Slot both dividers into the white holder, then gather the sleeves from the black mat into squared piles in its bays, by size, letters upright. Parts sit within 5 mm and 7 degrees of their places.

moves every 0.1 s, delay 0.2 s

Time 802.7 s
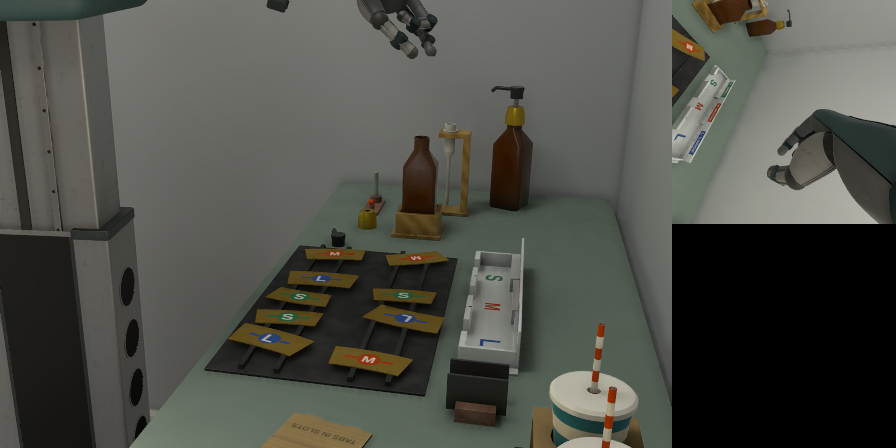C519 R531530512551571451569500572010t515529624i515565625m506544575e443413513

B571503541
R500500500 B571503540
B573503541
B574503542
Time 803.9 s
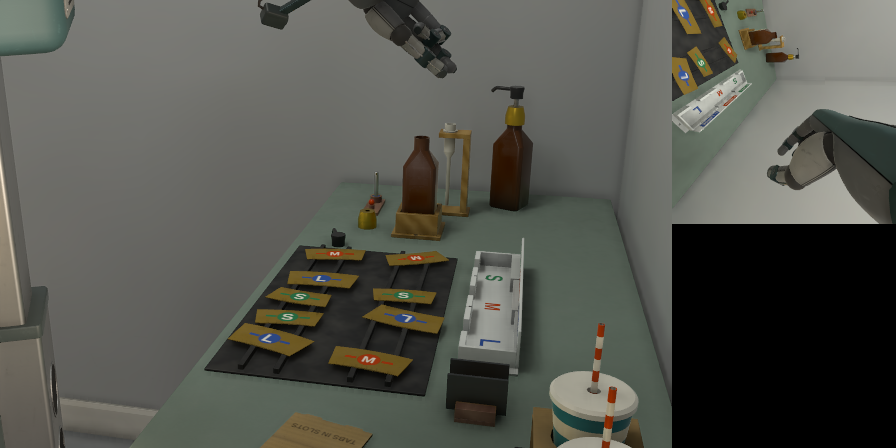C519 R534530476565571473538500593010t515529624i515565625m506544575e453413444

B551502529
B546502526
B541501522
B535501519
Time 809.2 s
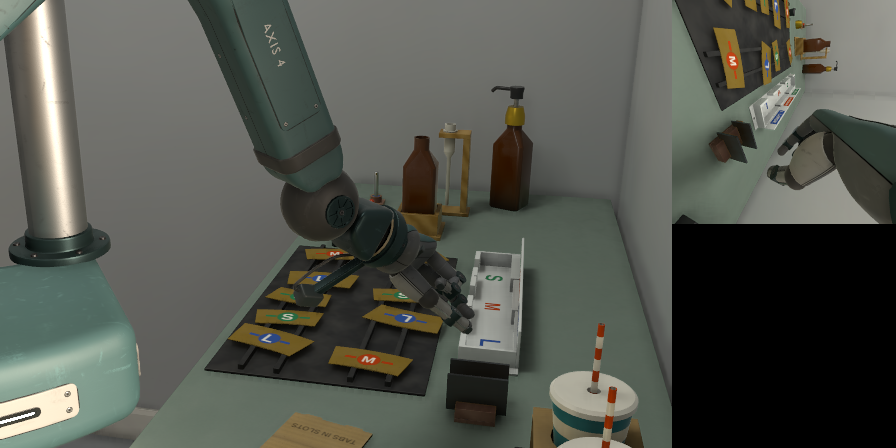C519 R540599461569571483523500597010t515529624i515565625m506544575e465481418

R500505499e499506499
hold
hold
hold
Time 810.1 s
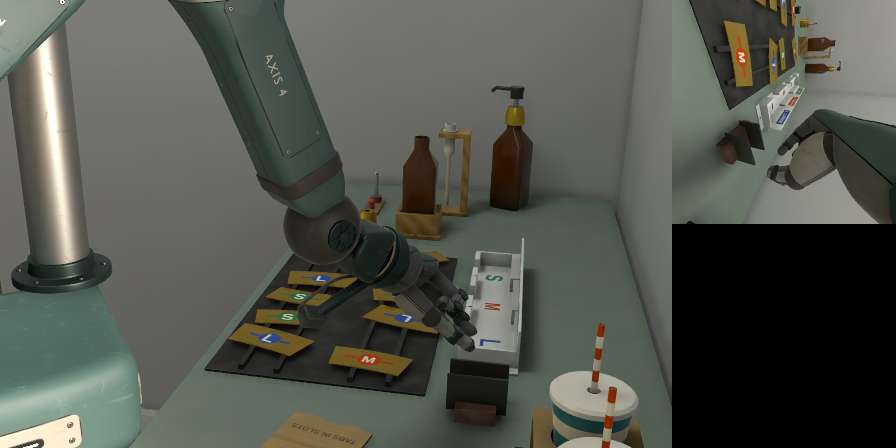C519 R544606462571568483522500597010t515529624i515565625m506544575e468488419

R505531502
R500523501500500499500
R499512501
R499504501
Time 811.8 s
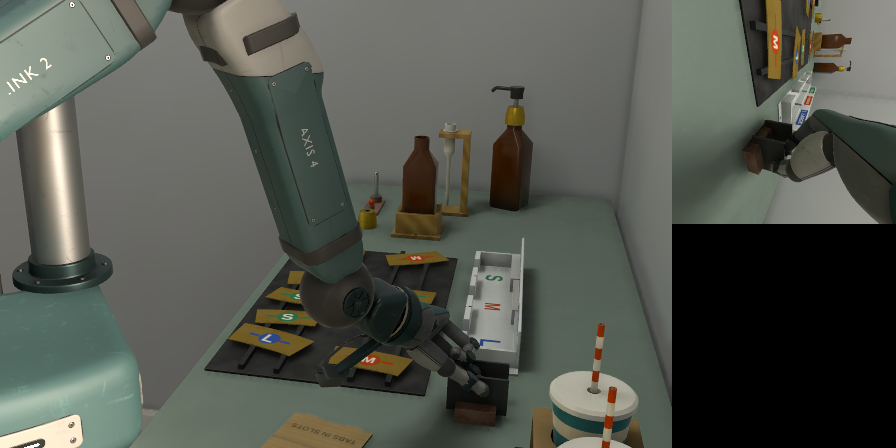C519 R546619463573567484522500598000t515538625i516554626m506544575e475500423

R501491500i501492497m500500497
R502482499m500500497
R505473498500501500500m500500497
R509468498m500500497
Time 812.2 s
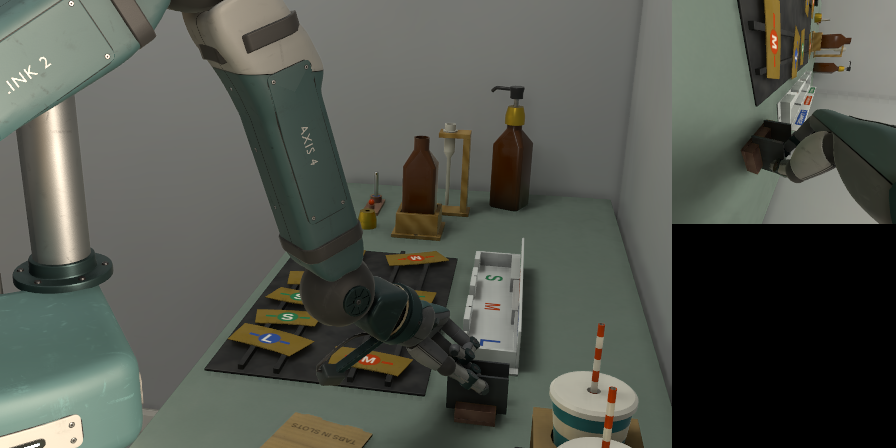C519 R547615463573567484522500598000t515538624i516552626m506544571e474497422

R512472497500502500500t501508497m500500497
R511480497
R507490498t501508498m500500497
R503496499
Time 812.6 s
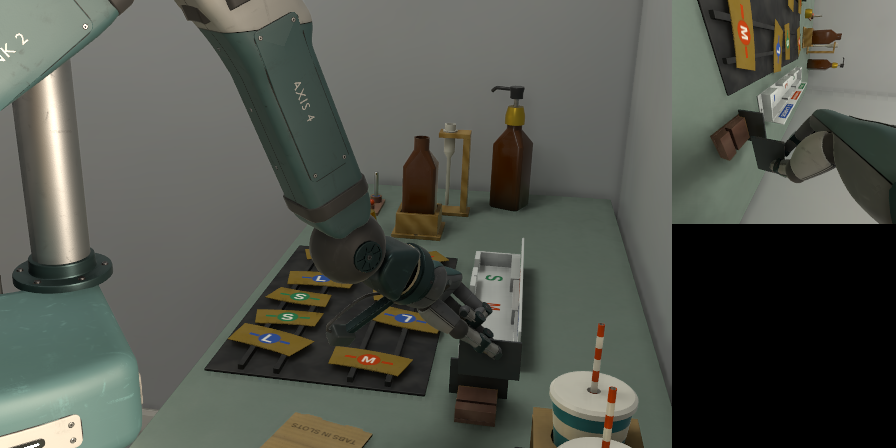C519 R550604462572567482524500597000t515539624i516553626m506544568e470490418

Rm500500497
hold
hold
Rm500501498 B492500500
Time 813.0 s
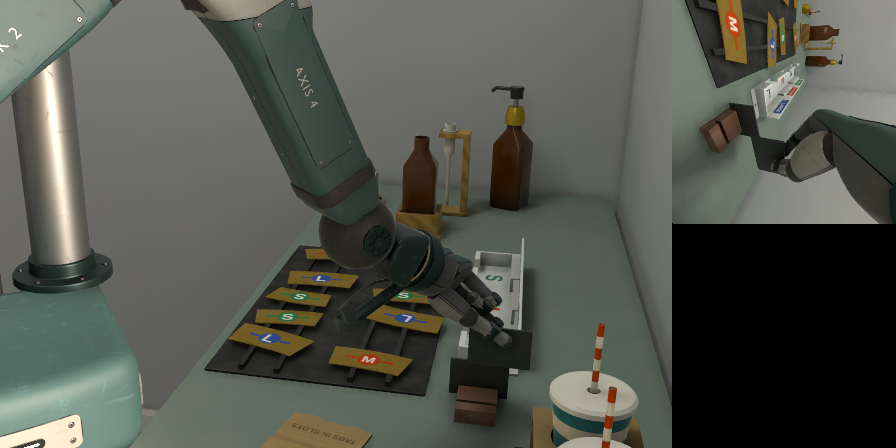C519 R552603461572567482524500597000t515539624i516553626m506544564e470490418

B478500500
B462500501
B451500502
B445500502
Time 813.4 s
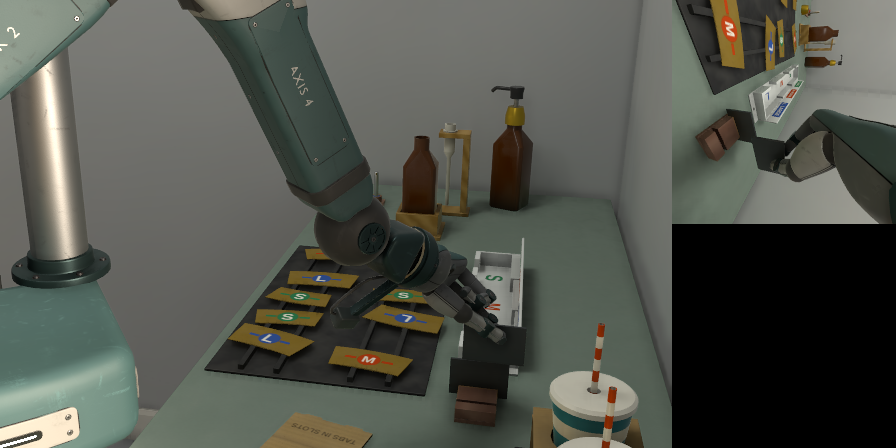C519 R548603469572567482524500597000t515539624i516553626m506545563e466490426

B444500502
B449500501
B458500501
B470500501
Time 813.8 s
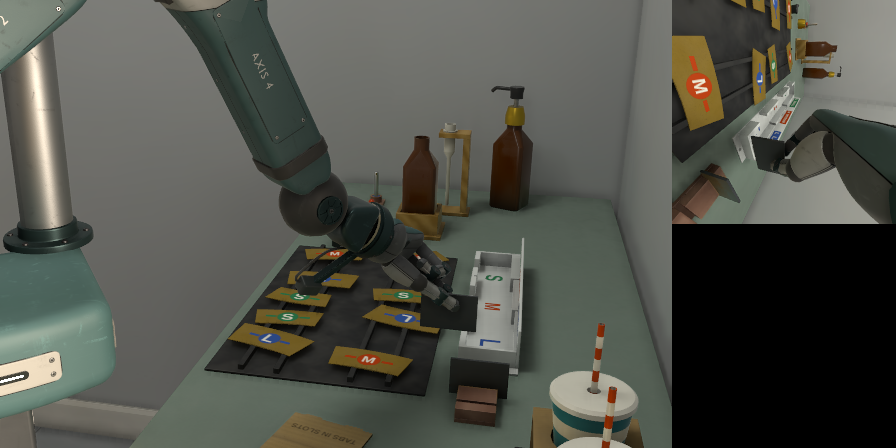C519 R537603493572567482524500597000t515539624i516553626m506545563e456490447

B486500500
R500500499
hold
hold
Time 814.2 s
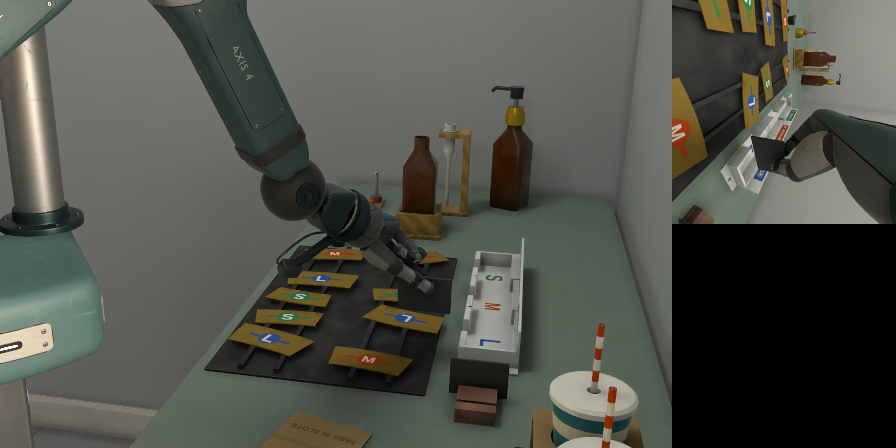C519 R534603498572567482524500597000t515539624i516553626m506545563e453490454

hold
hold
hold
R506501509501499499500 B500500500
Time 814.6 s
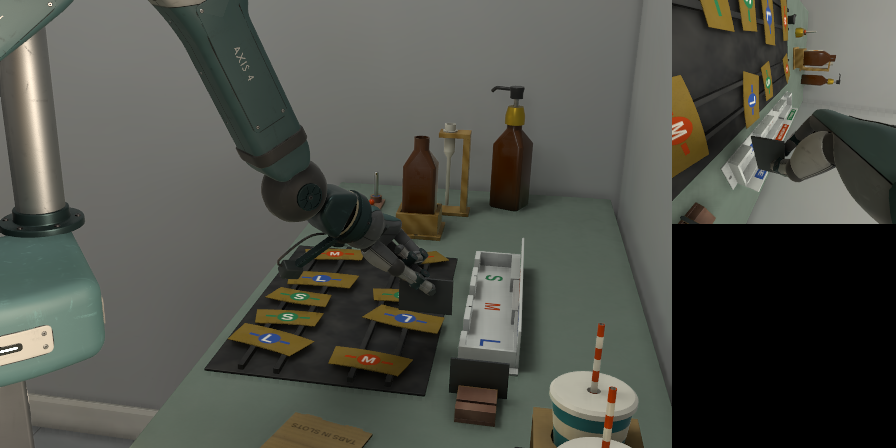C519 R535603497572567482524500597000t515539624i516553626m506545563e453490454

R514503520502499499500
R522505529503499498500
R526507534503498497500
R528508536503498497500
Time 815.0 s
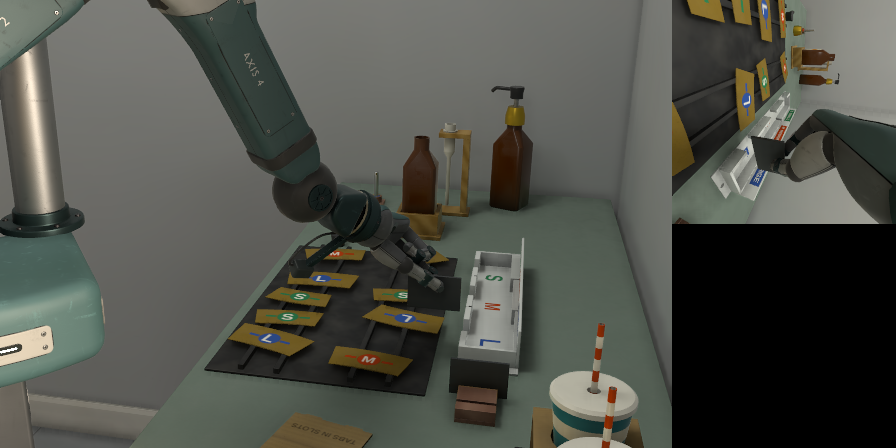C519 R540604505574566485523497597000t515539624i516553626m506545563e455495457

R530509535503498496500
R531510530502498496500
R531511523501499496500
R525510514500499496500
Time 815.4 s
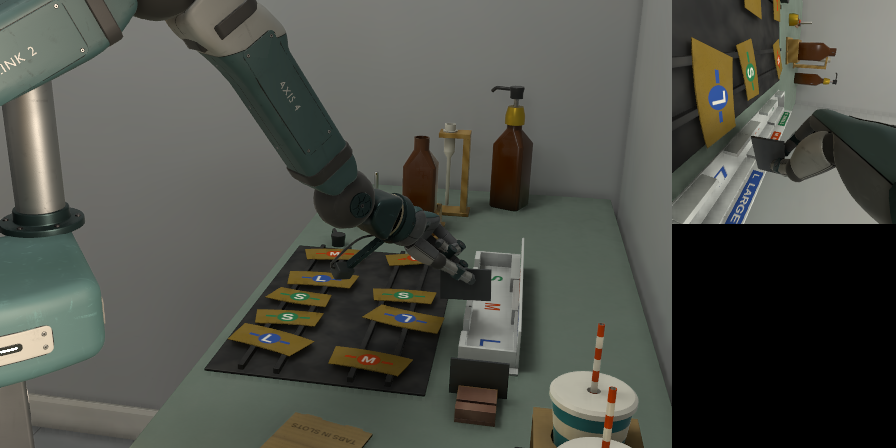C519 R554608519577563489520493598000t515539624i516553626m506545563e461508463

R517508506500500496500
R509504502500500498500
hold
hold
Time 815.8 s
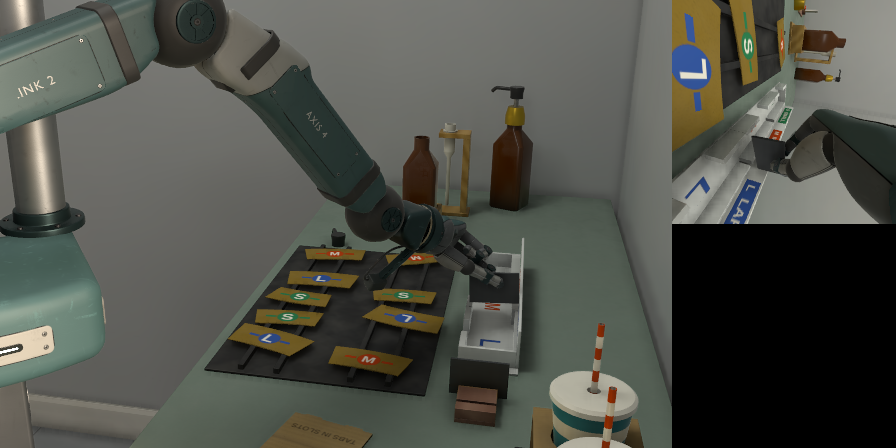C519 R562611523580560489520492598000t515539624i516553626m506545563e465517465

hold
R499500499501500500500
R498501498502501500500
R499503499
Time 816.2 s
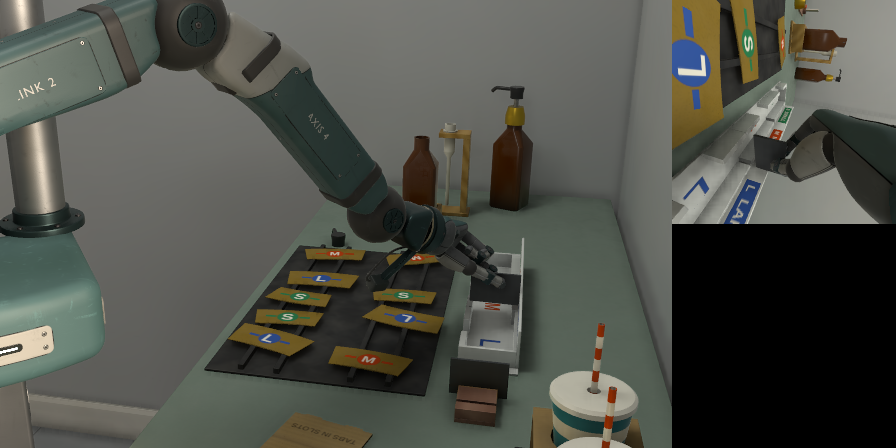C519 R562611523580559489520492598000t515539624i516553626m506545563e465517465

R500505500
R501507500
R501508500
R500506499
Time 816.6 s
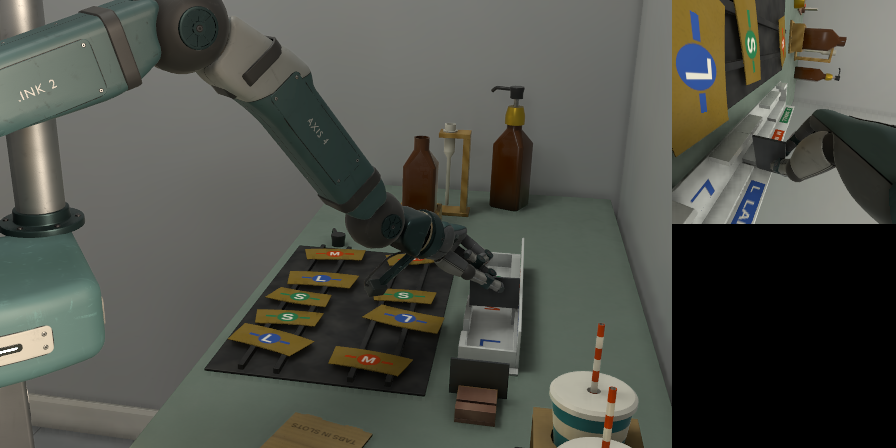C519 R562614522580560489520490597000t515539624i516553626m506545563e465519465

hold
hold
hold
R500503500
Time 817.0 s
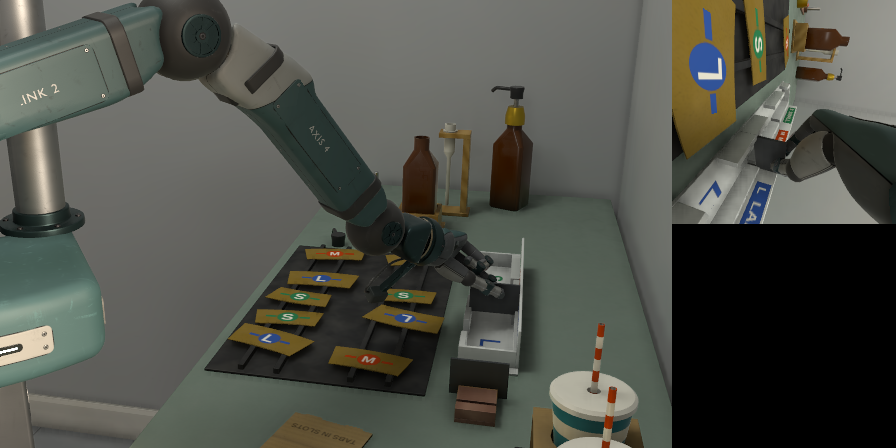C519 R562615522580560489520490597000t515539624i516553626m506545563e465520465

R500506500
R500508501
R500508501
R500507500
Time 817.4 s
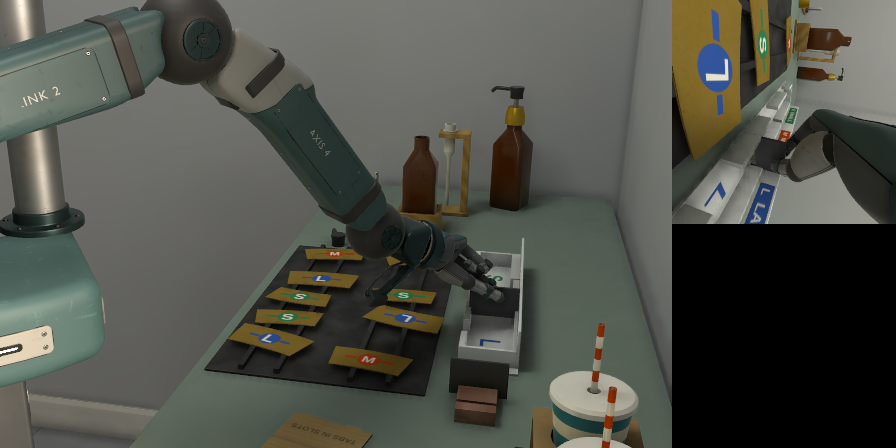C519 R562618522579560489520490597000t515539624i516553626m506545563e466522466

R500506500
hold
hold
hold
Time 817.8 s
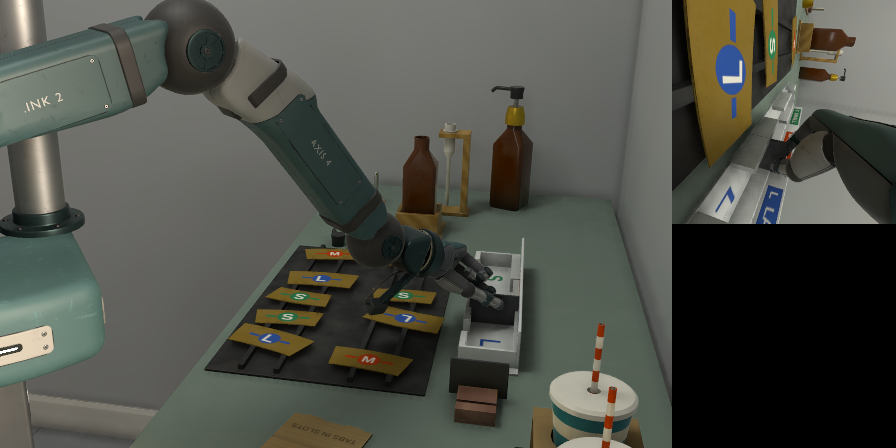C519 R562619522580560489520490597000t515538624i516553626m506545563e466523466

Rt501506498i501494498
Rt500502499i500498499
Rt500499500i500501500
Rt500497500i499503500
Rt500495500i499505500
Rt501494500i499507500m500499505
Rt500497500i499505500m500499504
Rm500499508
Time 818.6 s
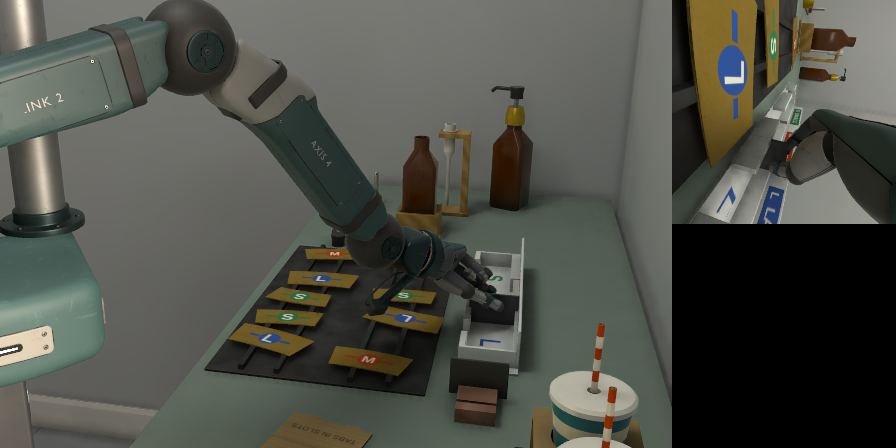C519 R562620522579560489520490597004t515533624i516559626m507544565e466524466

R499498500t500498500i499503500m500500504
R497488500i500502500m500501504
R492477500500499500500t501496500i500504500m500500502
R482468493499499502500m500500502
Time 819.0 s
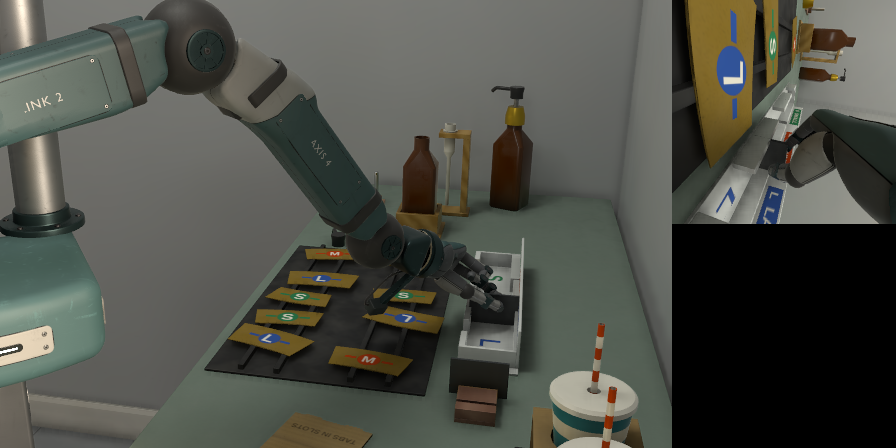C519 R562618522579560489520490597007t515531624i515562626m507544571e466522466

R472465484498500504500m500500502
R460470475498501506500m500500502
R452479468497501507500
R450486467497501507500
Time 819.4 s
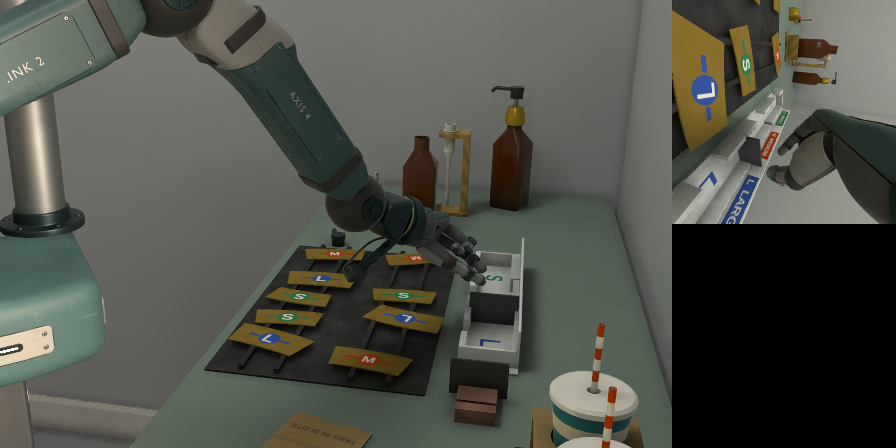C519 R547604515576564488521494598011t515529624i515565626m507544573e459503462

R453490469497501507500
R463496475498501506500
R475500482498501504500
R488502490
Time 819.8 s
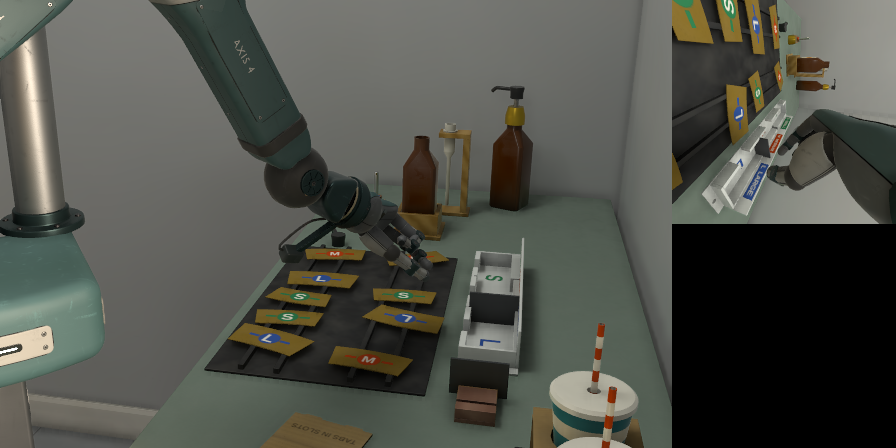C519 R530600504571569486522498598011t516529624i515565626m507544574e450488456

hold
hold
R500500500
B501500500
B509500500
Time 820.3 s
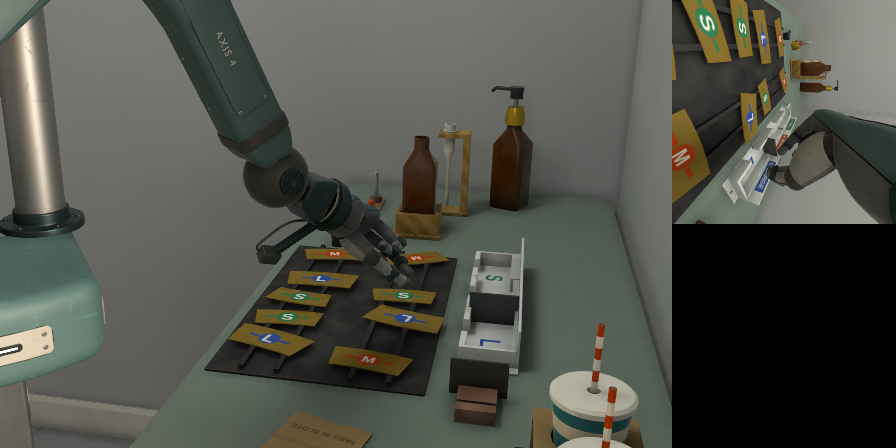C519 R527601502569570485522500598011t516529624i515565626m507544574e448486455

B524500500
B539500500
B549500500
B553500500
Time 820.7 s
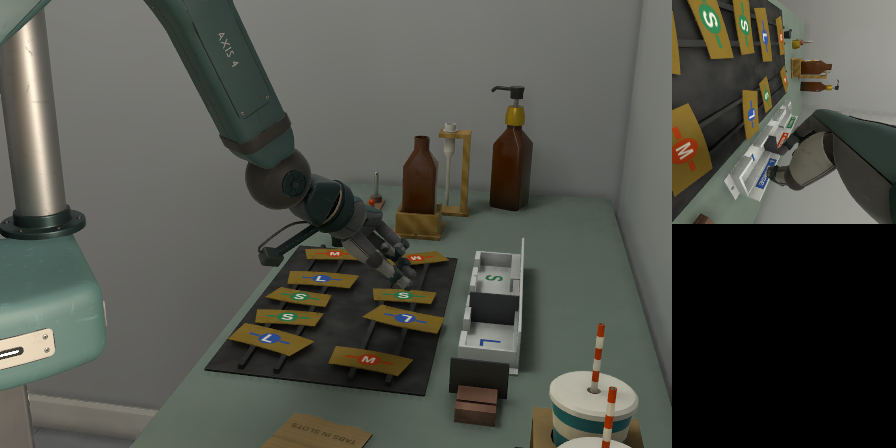C519 R529601496569570484522500598011t516529624i515565626m507544574e452486447

B549500501
B540500501
B525500500
hold
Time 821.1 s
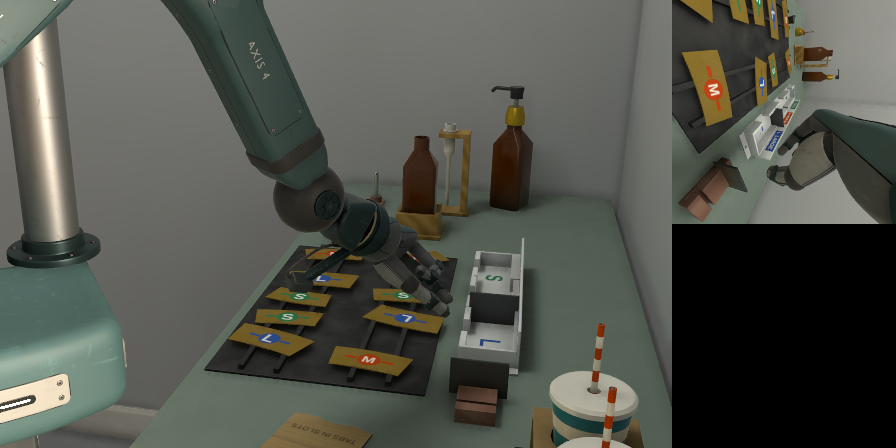C519 R540601474569571485522500598011t516529624i515565626m507544574e461486428

hold
hold
hold
hold
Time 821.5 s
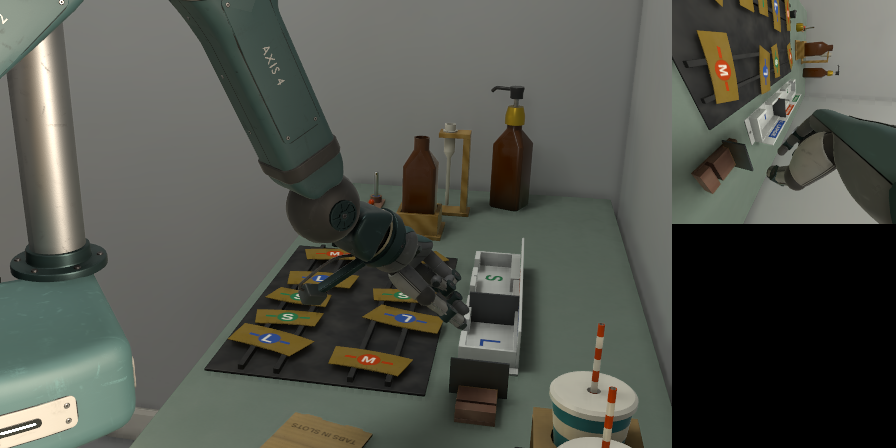C519 R540601473569570485522500598011t516529624i515565626m507544574e462486426

hold
R509508500500500498500
R518518498499500497500
R519529498499500497500
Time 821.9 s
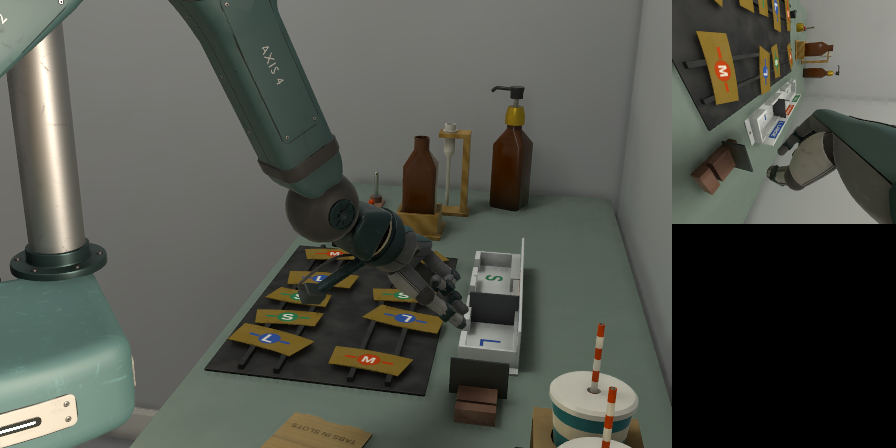C519 R542602473570570485522500598011t516529624i515565626m507544574e464488426

R514534498499500497500
R507532499
R502524500500500499500
R500513500
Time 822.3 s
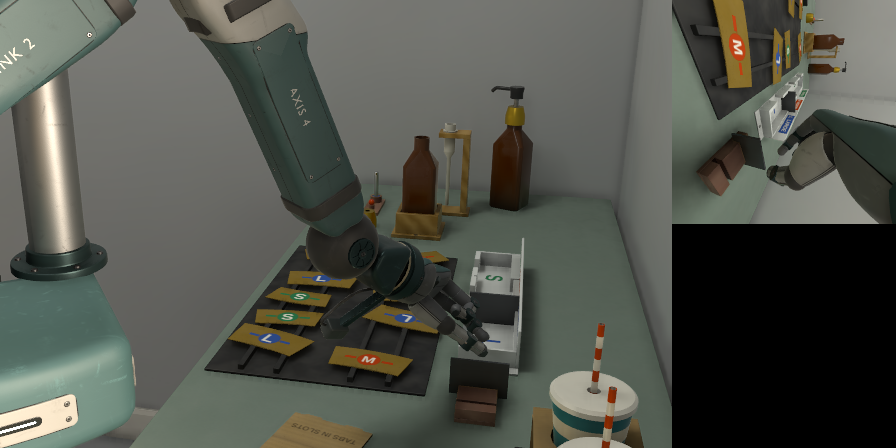C519 R548614472572567483522501598011t516529624i515565626m507544574e472499430

hold
hold
hold
Rt499505500i500494500
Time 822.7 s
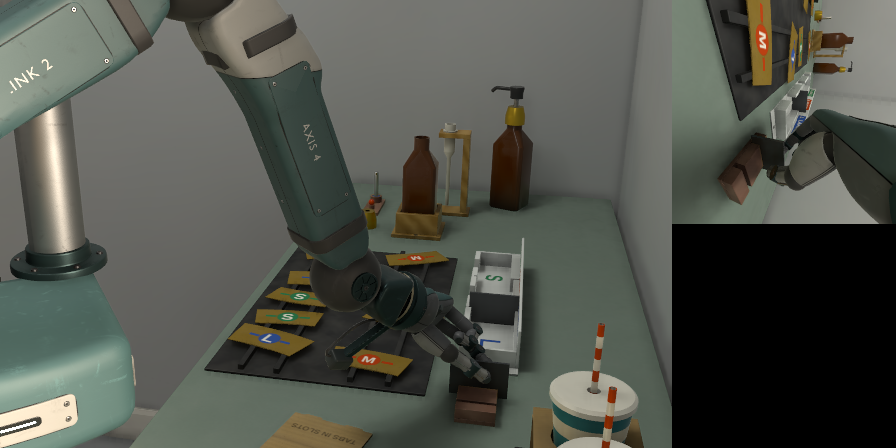C519 R549619472573566483522500598011t516529624i515565626m507544574e473502431

hold
Rt500504500i501494500
Rt500504500i501494500
Rt500504500i501494500
Ri500494500
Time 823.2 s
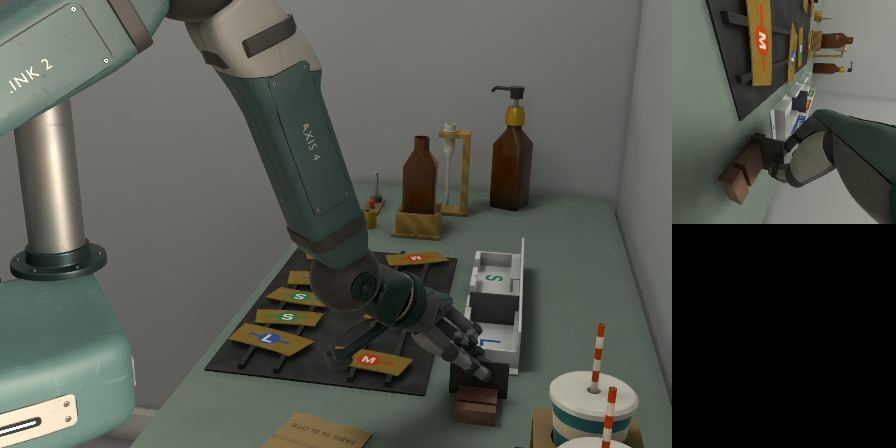C519 R549619472573566483522500598003t515533624i516559626m507544574e473502431

Rt500504500i500494499
Rt500504500
R500495500t500501500
R500487500t501504498i501494498m500500499
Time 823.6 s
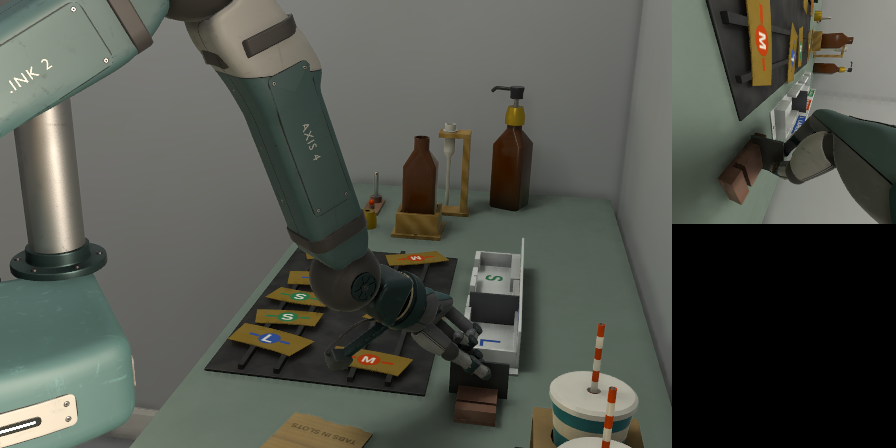C519 R549618472573566483522500598000t515537625i516553626m507544574e473502431

R503477499t501507497i502490497m500500497
R508469498500501500500t501508497
R511469498500502500500i501492497m500500497
R512476497m500500497
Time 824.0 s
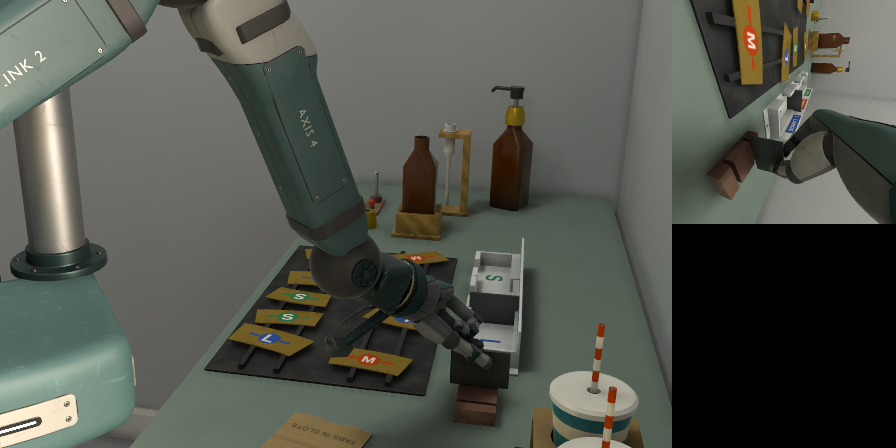C519 R550611472573566483522500597000t515537624i517551626m507544572e470496428

R510485497m500500497
R505494498500501500500i501495499m500500497
R501498500
Rm500500497
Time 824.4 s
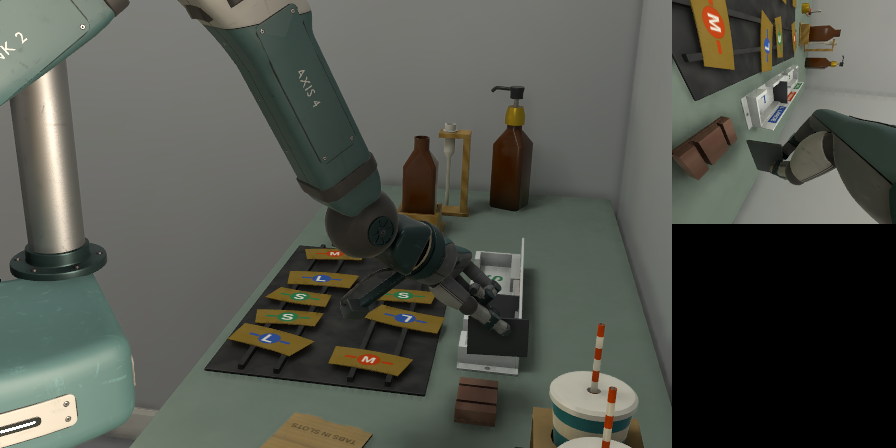C519 R554603471572566482524500597000t515535624i517549625m507544568e469492426

hold
Rt501508498i501493498m500500497 B497500500
B488500500
B474500500
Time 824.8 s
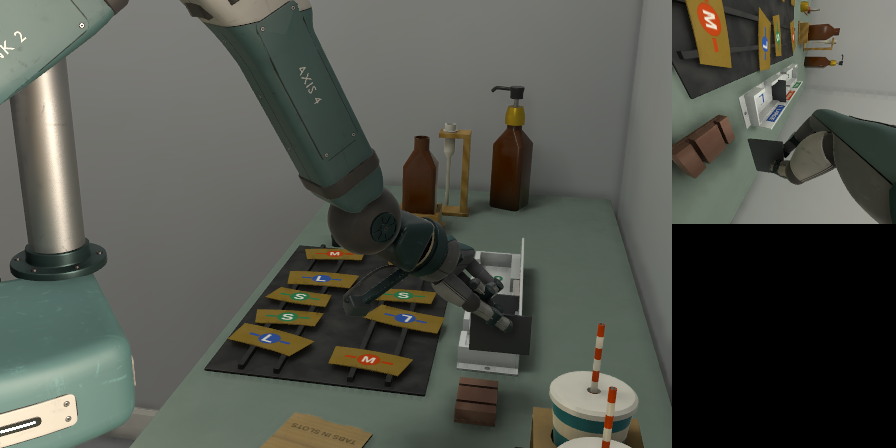C519 R554602471572567482524500597000t515537624i517552626m507544565e468492426

Rm500501499 B461500501
B451500501
B444500502
R500500499 B439500502
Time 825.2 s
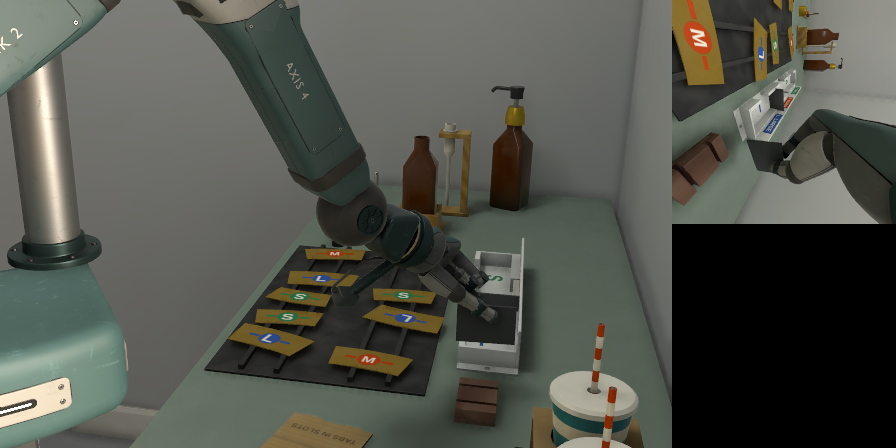C519 R548603483572567482524500597000t515537624i517551625m507544563e462492440

B437500502
B439500501
B444500501
B452500501
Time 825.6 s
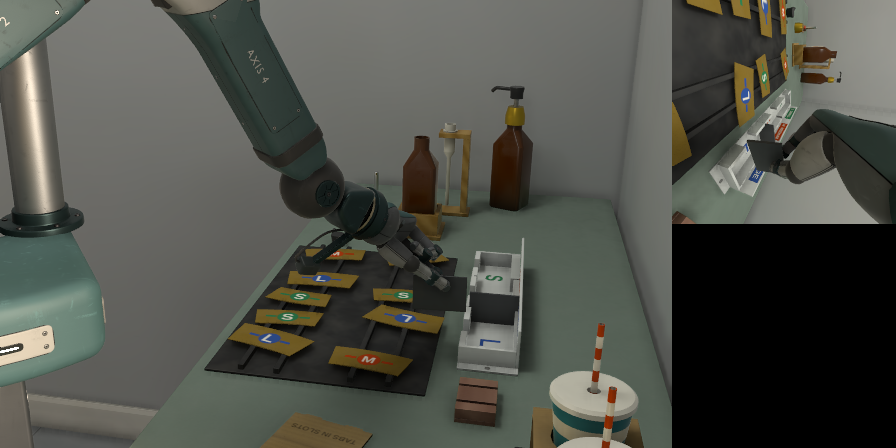C519 R535603510572567482524500597000t515537624i517551625m507545563e450492464

B462500501
B475500501
B489500501
hold
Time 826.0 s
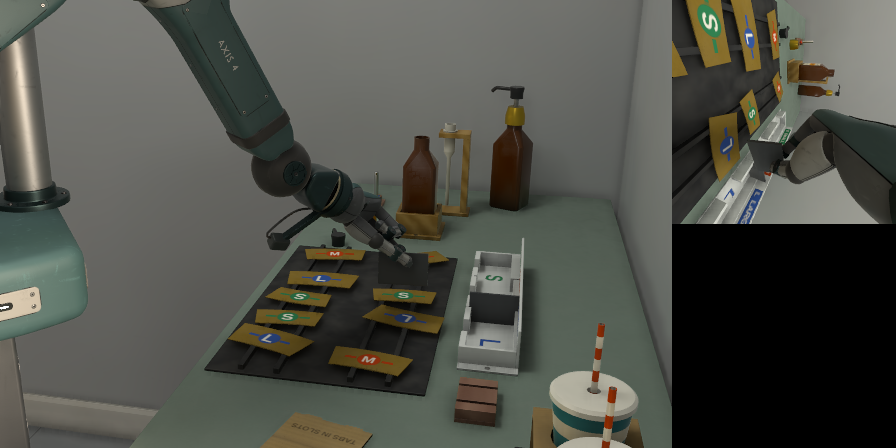C519 R528603525573566482524500597000t515537624i517551625m507545563e442492480

Rt503509497
hold
hold
R509501507501500499500
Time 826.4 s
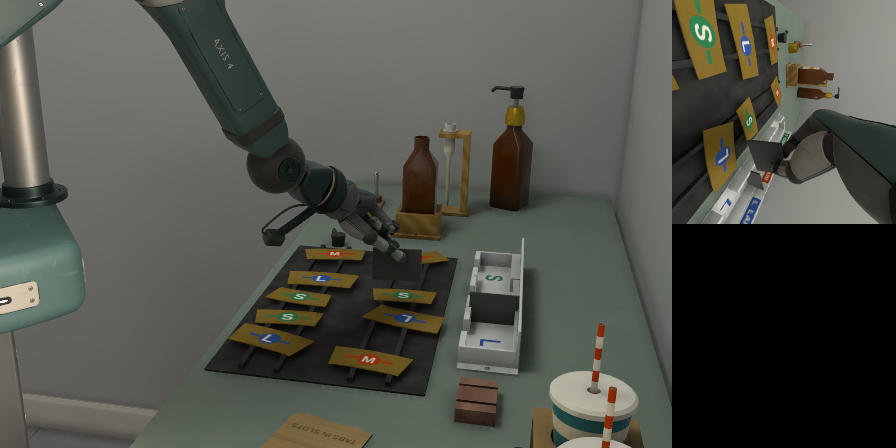C519 R527603526573567482523500597000t515537624i517551625m507545563e442492480

R519502515503500499500
R528504524504501498500
R534504528505501497500
R536505529505501497500
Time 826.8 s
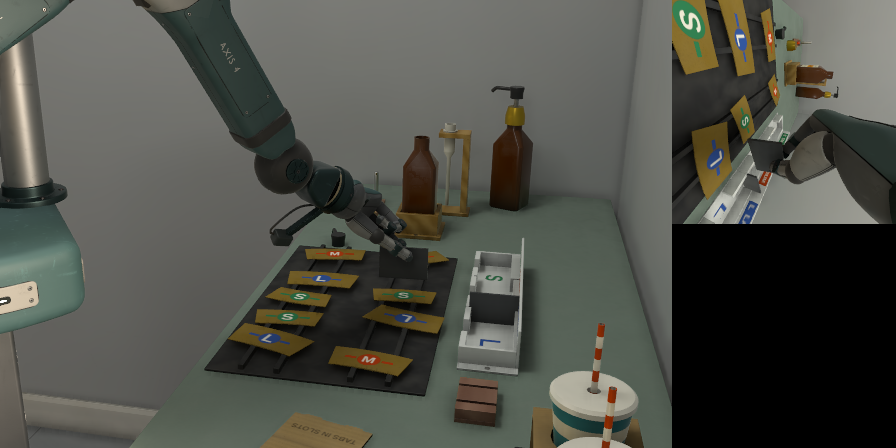C519 R535604532573566484524496597000t516537624i517551625m507545563e445498483

R537506530505501497500
R538507529505500496500
R539507527504500496500
R539508523504501496500
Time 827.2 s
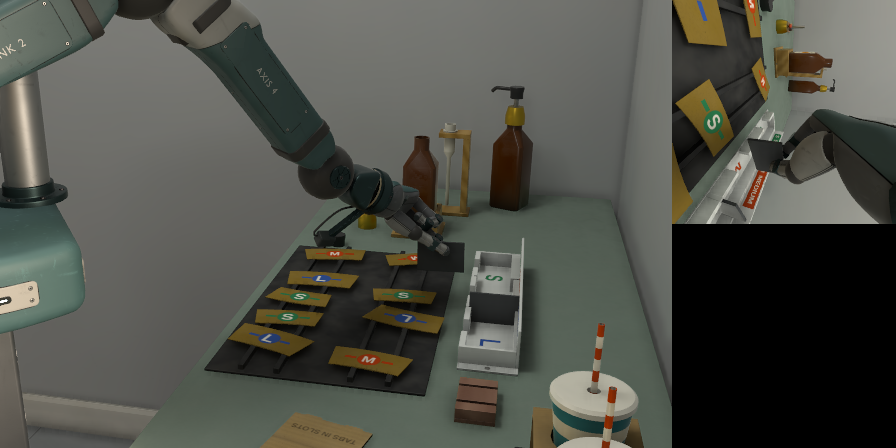C519 R549606543576564487525490596000t516537624i517551625m507545563e452513487

R536509518503501496500
R528509511501500496500
R519507505500500496500
R509503502
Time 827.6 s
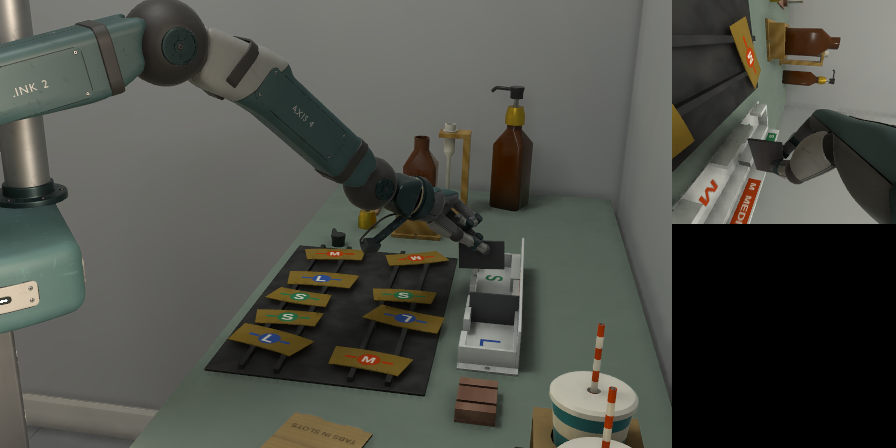C519 R565609552578561489525484595000t516537624i517551625m507545563e457532490

R503501501
R500500500
hold
hold
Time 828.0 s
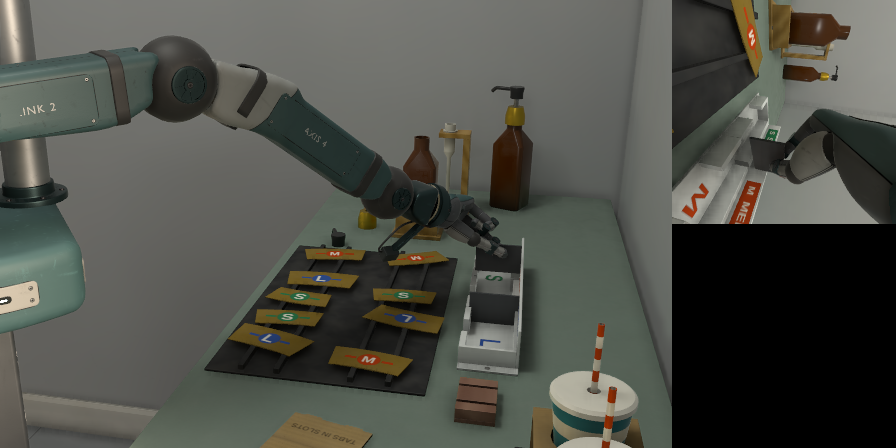C519 R569611552580559489525484595000t516537624i517551625m507545563e458536490

R498500499499500500500
R498500498498499500500
R499500498
hold
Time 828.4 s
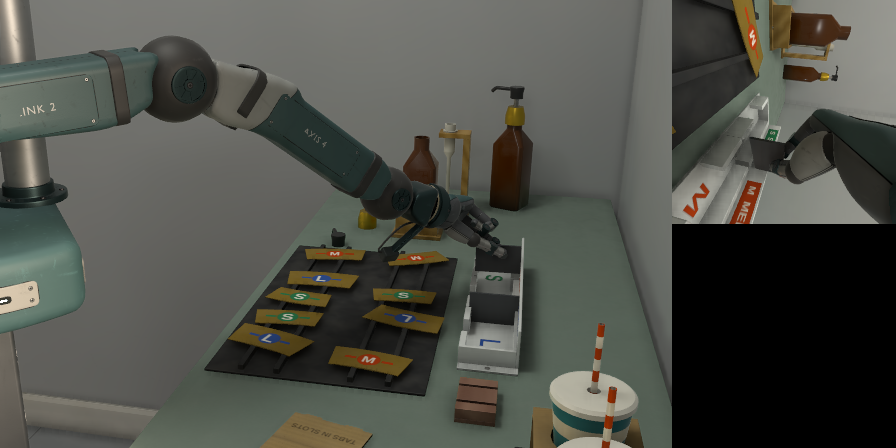C519 R569611552580559489524485596000t516537624i517551625m507545563e458535490

R501500499
hold
hold
hold
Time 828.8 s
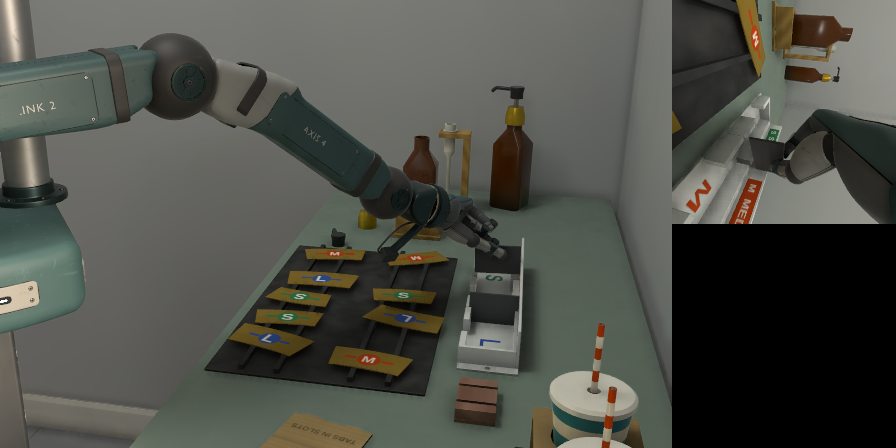C519 R569611552580559488524486596000t516537624i517551625m507545563e458535490

R499500500500500501500
R499501500
R500502500
R500505500
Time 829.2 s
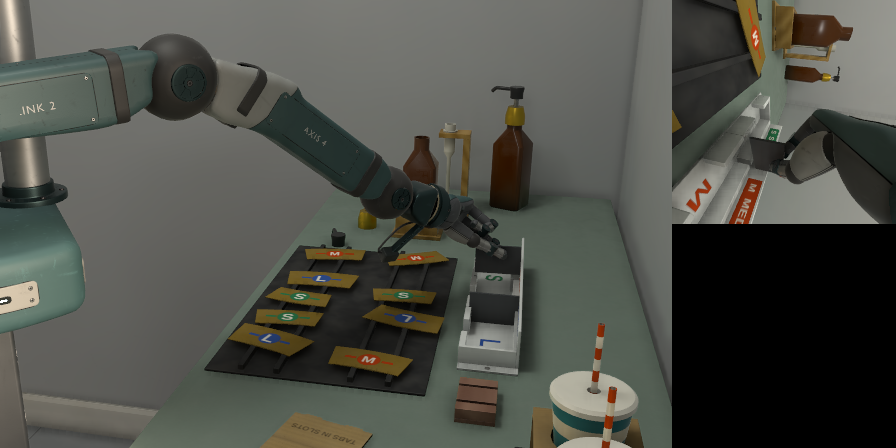C519 R569611552580559488525486596000t516537624i517551625m507545563e458535490

R500507499
R500508500
hold
R500502500
